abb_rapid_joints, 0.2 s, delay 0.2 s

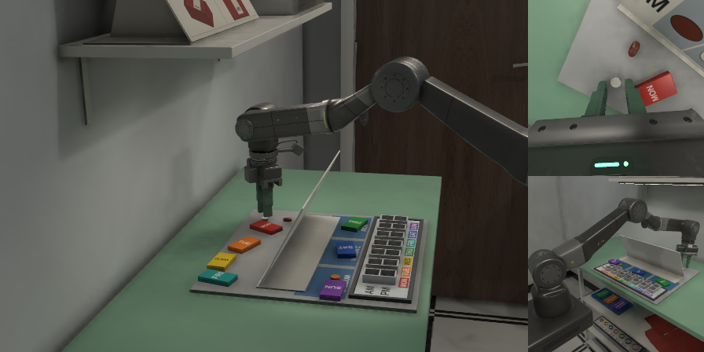R joints 11 73 27 0 80 -48, 778 -205 37, 0 0 -100, -61 80 0, 25. Torso joints 441. Base. Camera 350 1448 645, 24 -93 -29, -97 -24 -3
MoveAbsJ [11.0,72.9,27.4,0.1,79.5,-48.3], vmax, fine, tool0;
g_MoveTo 25.4;
Set_torso [440.5];
Set_base [0.0,0.0,0.0];

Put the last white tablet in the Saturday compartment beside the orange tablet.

MoveAbsJ [11.0,73.6,27.7,0.2,78.5,-48.3], vmax, fine, tool0;
g_MoveTo 21.4;
Set_base [0.1,0.0,0.0];
